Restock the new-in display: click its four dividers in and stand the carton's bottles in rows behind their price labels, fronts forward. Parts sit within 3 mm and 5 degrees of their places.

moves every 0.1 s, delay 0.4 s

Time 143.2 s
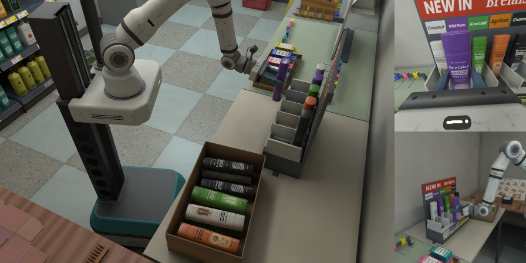C545 R587678498589517458458500409048e504581514

hold
R499498500
hold
R499499500
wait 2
R504499498
R510499495
R520500490
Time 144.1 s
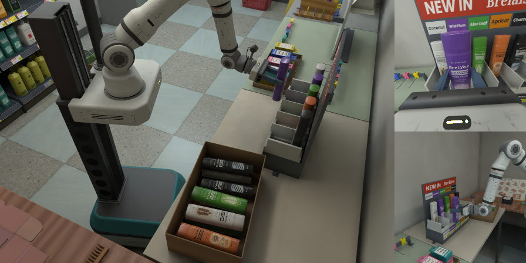C545 R587677499589517458458500409048e504580514

R528501487
R532504485
R530507485
R526510487
R520512490
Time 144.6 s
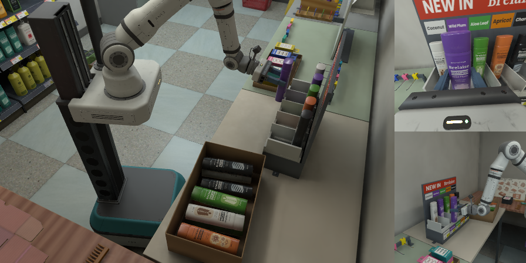C545 R593678496589517458458500409048e507583511

R514512494
R508511496
R504510497
R501507499
R500505500
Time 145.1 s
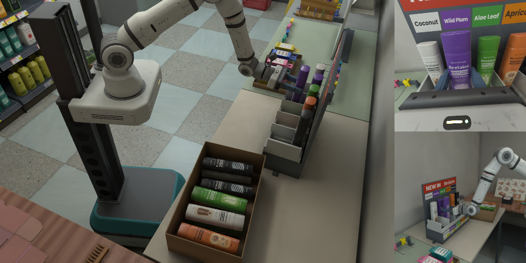C545 R607682489589517458458500409048e513591507

R500503500500500500512
hold
hold
hold
hold
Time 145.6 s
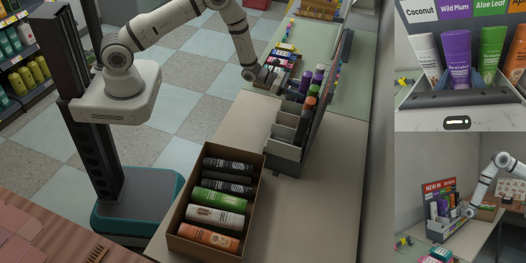C545 R608687489589517458458500409049e515594506

hold
hold
hold
hold
hold
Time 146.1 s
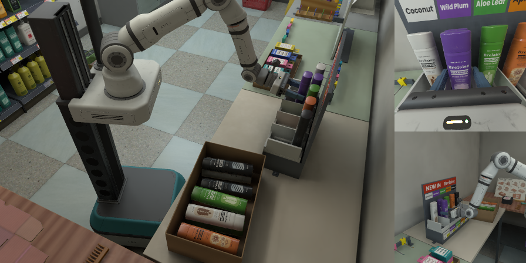C545 R608687488589517458458500409060e515594506

hold
hold
R495498503
R488497506
R478495509
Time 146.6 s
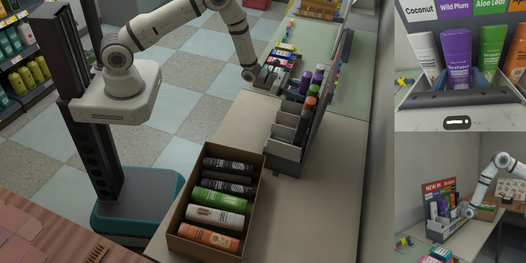C545 R608687488589517458458500409060e515594506

R470494509500500502500
R467494500502500505500
R467494487503501508500
R471496469504501512500
R474498457505500516500
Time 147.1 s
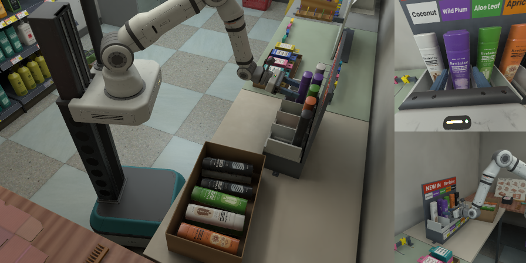C545 R600686491589518458458500409060e512590509

R475501449506500518500
R473503448507501518500
R472505449507501518500
R470506450507500518500
R469506450507499518500
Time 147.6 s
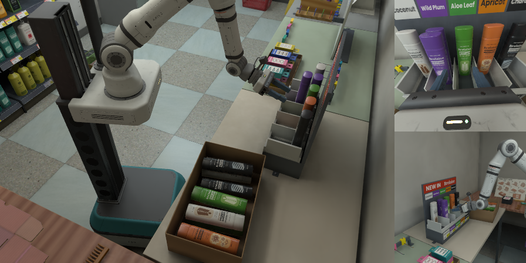C545 R586684476583540460458497409060e503574497

R468507450507499518500
R468508451507499518500
R468508452507499518500
R468508452507498517500
R468509452507498517497
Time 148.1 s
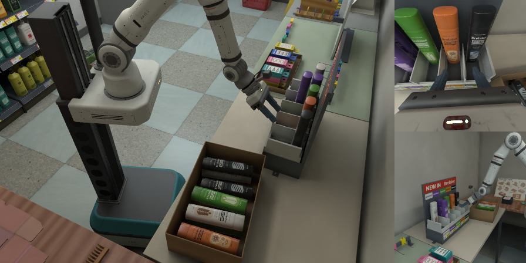C545 R570687449565568467460494409060e491564478

R468509451506498517500
R468509451506498516500
R467509450506497516500
R467509449506497515500
R467508450506498515500
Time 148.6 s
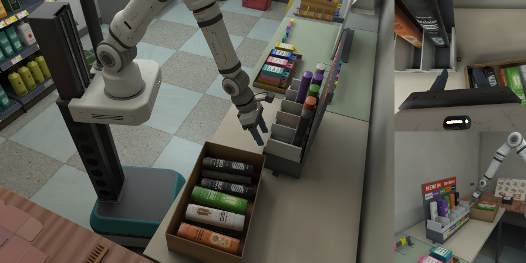C545 R554692424542588478465494407057e484563461

R467508452506498515500
R467507452505498515500
R466508452505498515500
R465508453506498515500
R465510455506498515500
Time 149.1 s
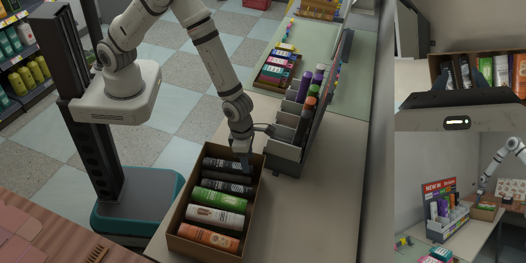C545 R537696399517598490471495404057e481569445

R467512460505499513500
R471515467504499511500
R480514477503499508500
R488512487502500505500
R495507494501500503500
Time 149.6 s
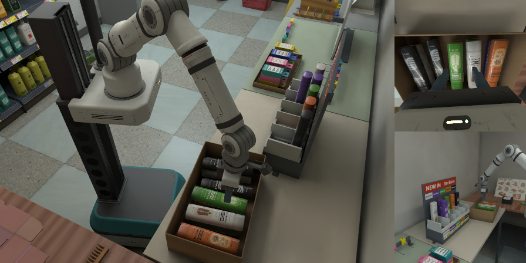C545 R520701375492600500475498403057e480581429

R498503499500500501500
hold
hold
R500500500
hold
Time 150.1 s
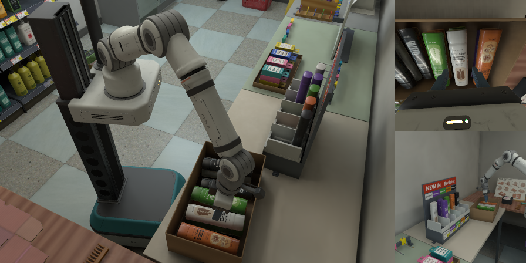C545 R514706368483598504476500403057e480589423

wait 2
R500503500
R500506500
R500512500
R499517500
R499519500
R500518500
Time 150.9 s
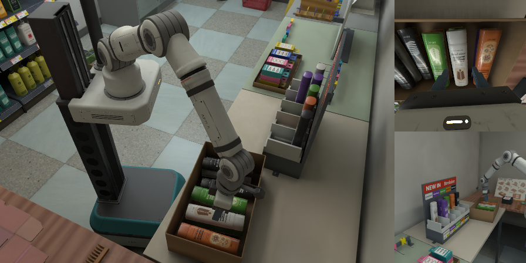C545 R514707368483599504476499403057e480589422

R500515500
R500513500
R500511500
R499511500
R499509500
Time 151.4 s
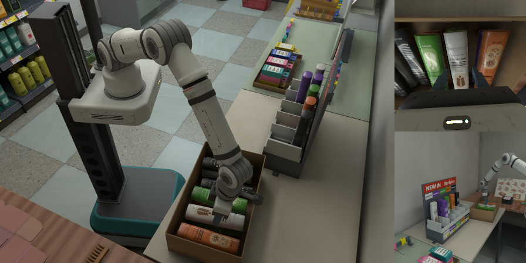C545 R514715368483599504476500403057e482595420

R500508500
R500506500
R500504500500500500487
hold
R500501500
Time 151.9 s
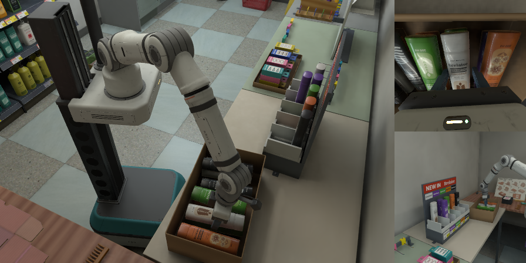C545 R513721368483599504476499403057e483598419

hold
hold
R500500500500500500494
hold
hold
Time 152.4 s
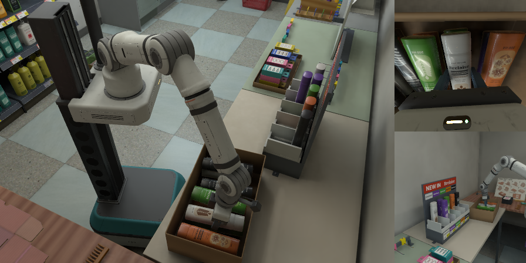C545 R514722368483599504476500403049e483599418

hold
R500501500
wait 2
R500498500
R500494500
R501484500
R500474500
R500462500
R501454501
R506452506499500498500
R512456513498500496500
R521465522498501493500
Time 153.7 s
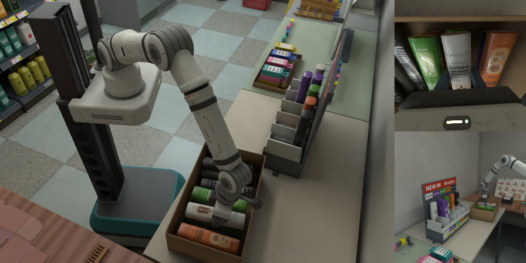C545 R514715368483599504476499403049e481593421

R528473530497501490500
R533482537496501488500
R536487542496502487500
R537491546497502487500
R536492547497501487500
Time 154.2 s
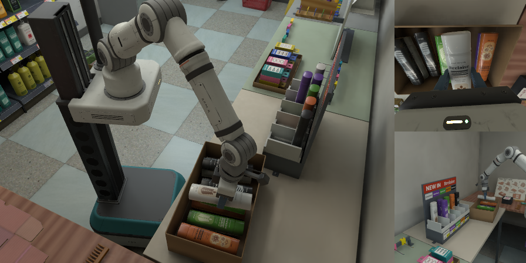C545 R520694375491600501475499403049e478577432

R535493548497501488500
R533494548497502488500
R532495549497502488500
R531496550497502488500
R529496551496501488500
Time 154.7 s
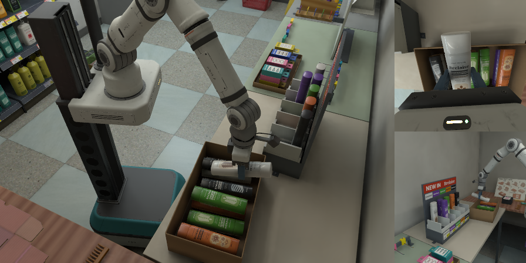C545 R538689397514599494472498404049e480567447

R528496551496501488500
R527495552497501487500
R525496552497502487500
R524496553496502487500
R524495553495502487500
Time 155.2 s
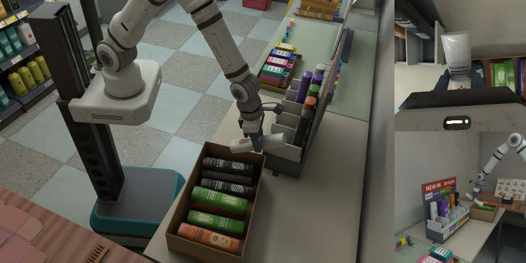C545 R554687423534593487469498405049e482561462

R524494554495501487500
R523494554495501486500
R522494554495501486500
R521494553494501485500
R521493553493501484500
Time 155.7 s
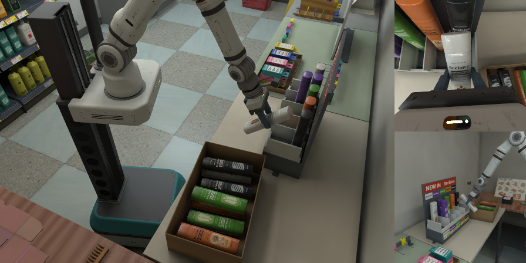C545 R567685450554582479465499406049e486560477

R521493553493501484500
R522492553493501484500
R522492553492501483500
R522493552492501482500
R521494551493501482500
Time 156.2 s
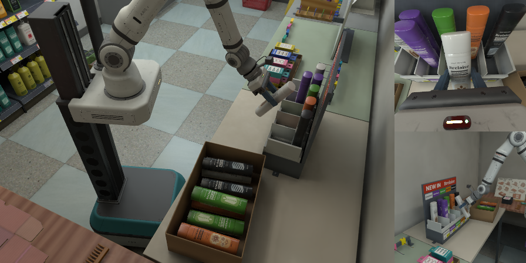C545 R578682478573562470463499407049e493564496

R520494546493502483500
R518495540494502485500
R514497530496502488500
R510498520497501492500
R505499510498500495500
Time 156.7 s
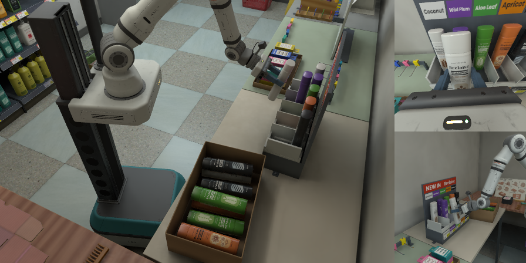C545 R590679504586533462460499408049e501577517

R502499504
hold
hold
hold
hold
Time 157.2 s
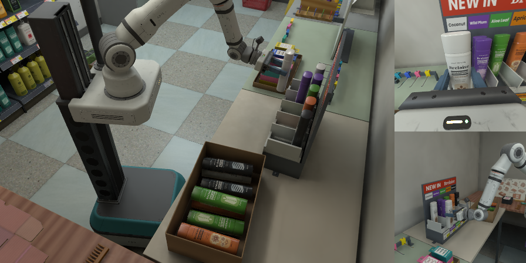C545 R595678516589517458458500409049e504585525

R505499497
R511499495
R520499490
R527500487
R531502485
R531506485
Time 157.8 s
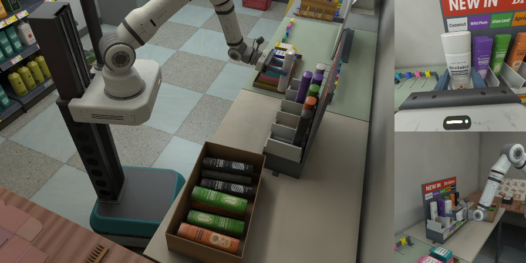C545 R597678515589517458458500409049e505586524

R526509488
R520512490
R513512493
R508511496
R504510498
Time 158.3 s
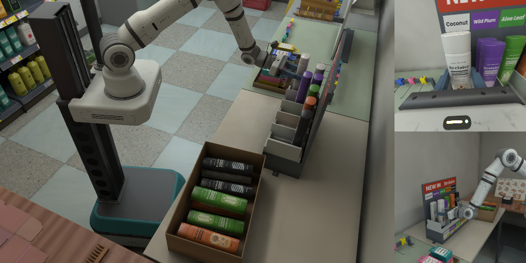C545 R612680508589517458458500409049e511593518

R502507499
R500505500
R499503500500500500512
hold
hold
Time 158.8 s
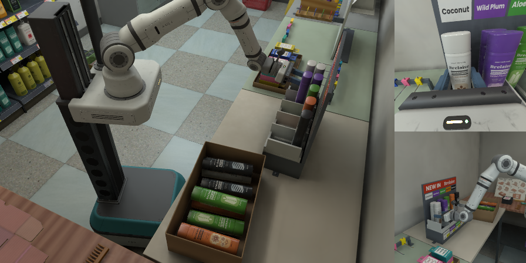C545 R617686506589517459458500409049e514599517

hold
hold
hold
hold
hold
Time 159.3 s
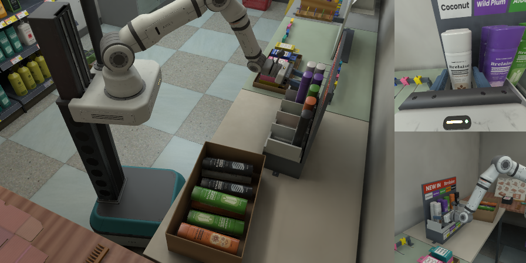C545 R617687506589517459458500409061e515600517

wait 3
R495499503
R488498506
R477495510501501500500
R469494510502501500500
R466492503505502500500
R467493492508504500500
R472494478513507499500
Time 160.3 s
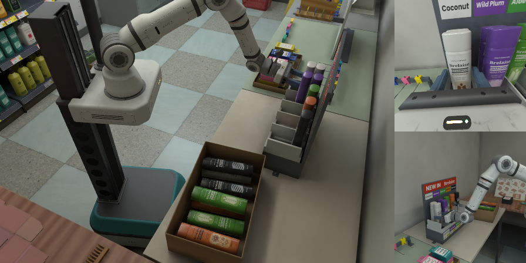C545 R613686508589517458458500409061e513597519

R477497468516509499500
R481498462517509499500
R483499460518510499500
R483499461518510499500
R482500461518511499500
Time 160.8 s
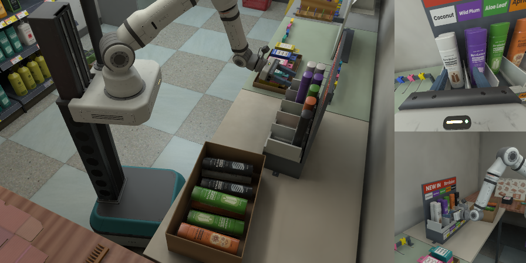C545 R597683504586523455452513413061e507586517

R482501462517511498500
R482502463517511498500
R482502465517511498500
R481502465517511498500
R480503466516512498500
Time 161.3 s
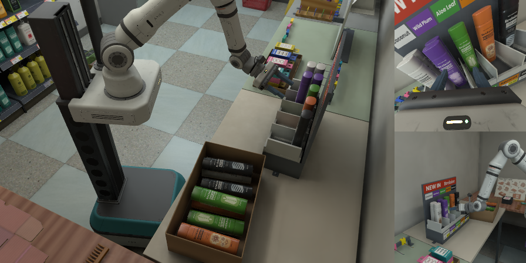C545 R588683484579537450438539432061e504577505

R481503467516512497500
R482504469516512497500
R481504470516512497500
R481505471516513498500
R481505471516513498500
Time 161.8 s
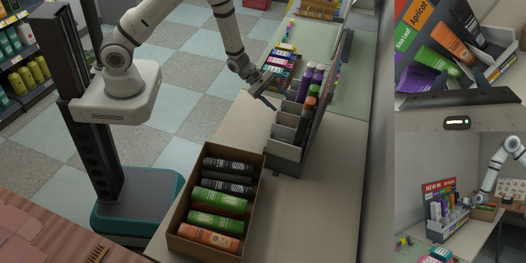C545 R579685466570549448429558460061e499571494

R481505472516513497500
R481505473515513497500
R481504474515513497500
R481505474515513497500
R481506474515514497500
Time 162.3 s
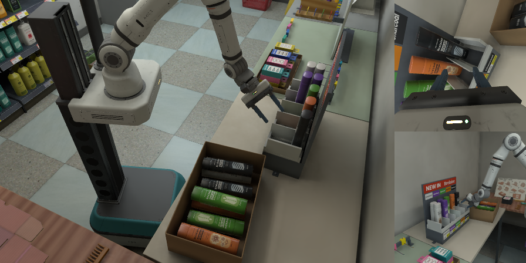C545 R569687450561561449427569494061e495567483

R482506475515514498500
R482505476514514498500
R481505477514514498500
R481505477514515498500
R481505477514515498500
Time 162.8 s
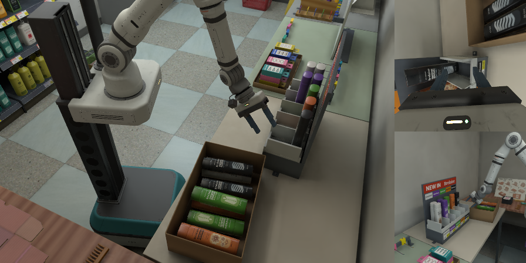C545 R560690437553571454434569530061e490564473

R482505477514515498500
R481506477514515498500
R481505478513515498500
R481505478513515499500
R481505477513515499500
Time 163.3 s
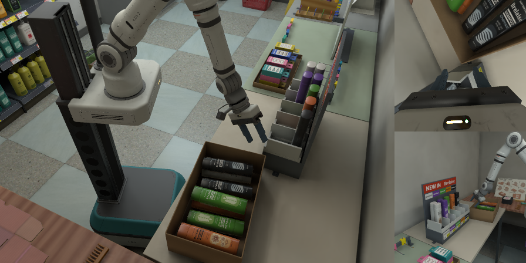C545 R550693425545580461449559562061e485563464

R480506477513516500500
R479506477513516500500
R480505477512516500500
R479505477512516501500
R478505476512517501500
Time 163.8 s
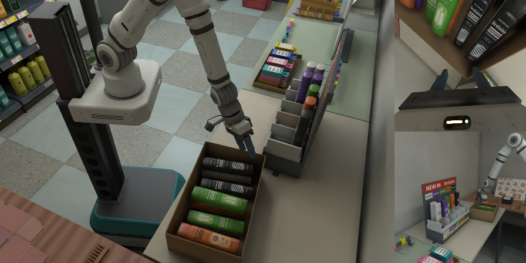C545 R541696413537588470470542586061e481563455

R477505476512517502500
R477506476511517503500
R476506476511517503500
R477507476510517504500
R479509477509515504500
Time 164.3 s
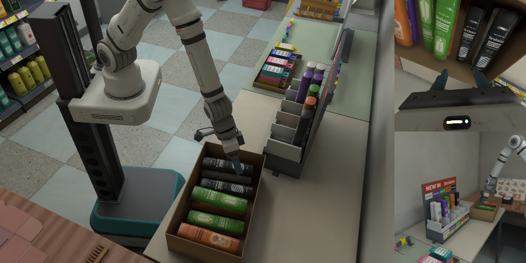C545 R530698401529594480497521598061e476565445

R482513481508513503500
R487513486505509502500
R492512492503506502500
R497507497
hold
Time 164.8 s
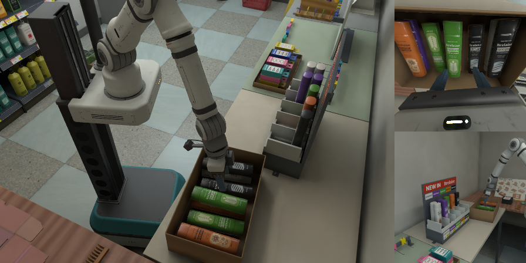C545 R518702388519598491525504597061e473570435

hold
hold
R500500500
hold
hold
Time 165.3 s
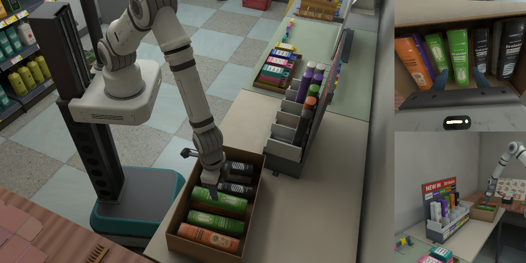C545 R515706385516598494532501595061e473573432

R500502500
R500505500
R500510500
R500514500
R500518501
R500520500
R500520500
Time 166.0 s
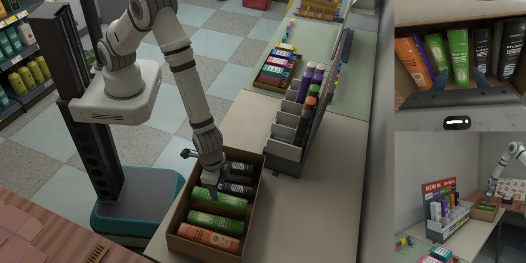C545 R516708385516598494532501595061e474574431

R500518500
R500515501
R500513501
R500509500
R500506500500500500484
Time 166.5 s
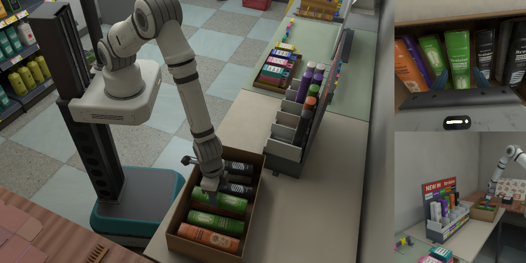C545 R516717385516598494532501595061e477581427

hold
R500501500
hold
hold
hold
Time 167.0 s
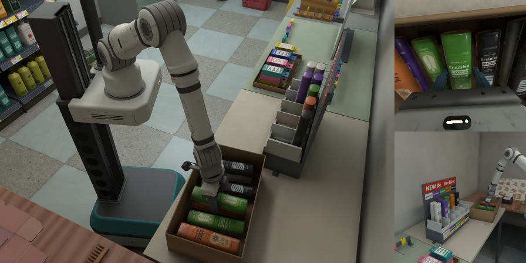C545 R516723386516598494532501595061e478584425

R500497500
R500493500500500500494
R501483500
R501473500
R501461500
R502454500500499499500
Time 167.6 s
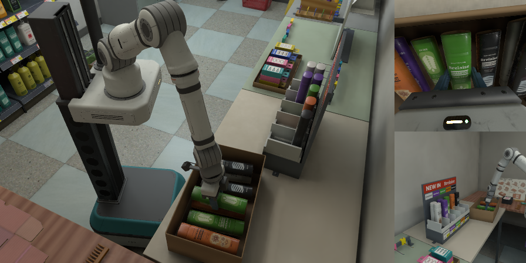C545 R516722386516598494532501595049e478583426

R503454503498497499500
R504461506496494498500
R507472511494490498500
R510481514492487497500
R511489518490486497500
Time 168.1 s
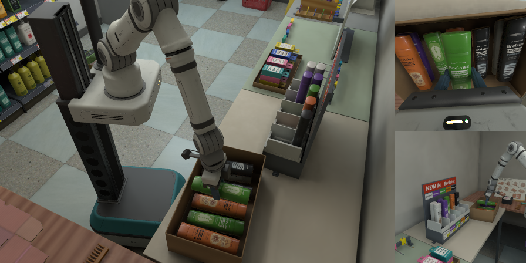C545 R517703386517598493530501595049e472571434

R513494519489485497500
R513496520488484498500
R514497520488483498500
R514496520488483499500
R513496520488484499500
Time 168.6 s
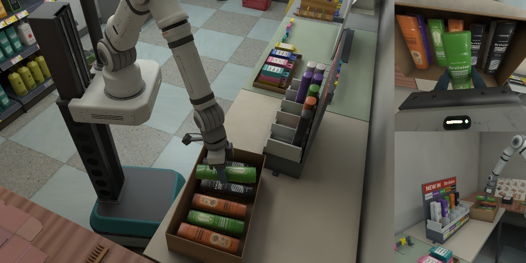C545 R522694393525595483509515598049e471563444

R513496519488484499500
R513496519487484500500
R513495519487484501500
R513495519487485501500
R513495519487485501500
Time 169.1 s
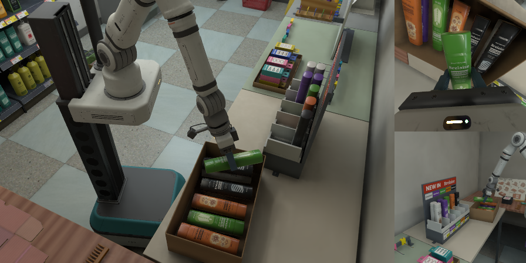C545 R529693404533590471481536591049e473560452

R513495519487485502500
R513495519486485502500
R512494519486485502500
R512494519486485502500
R512494518486485502500
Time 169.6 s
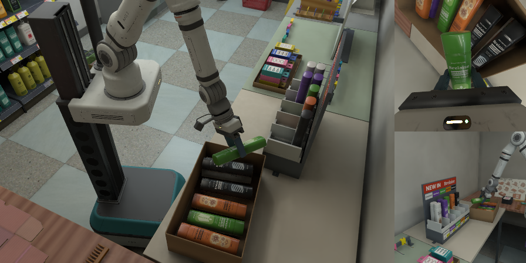C545 R535691413541583461457555572049e477559459

R513495518486486503500
R513495519486486503500
R513494519486486503500
R512493519486486503500
R512493519485487503500
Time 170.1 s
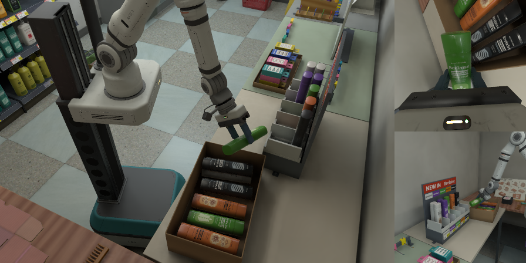C545 R542688423549573453439568542049e481559466

R513494520485487503500
R514494520485487503500
R514493520485487503500
R514493520485487503500
R514494521485487503500
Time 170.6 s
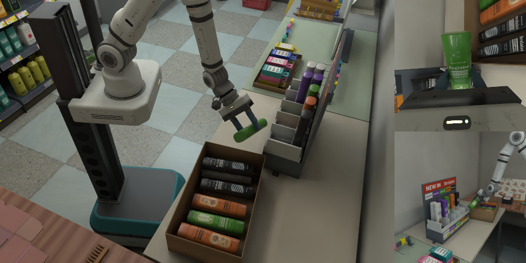C545 R549685433557563447429570507049e486560473

R514494522484487503500
R514494522484488503500
R514494523484488503500
R515495523484488503500
R515495524484488503500
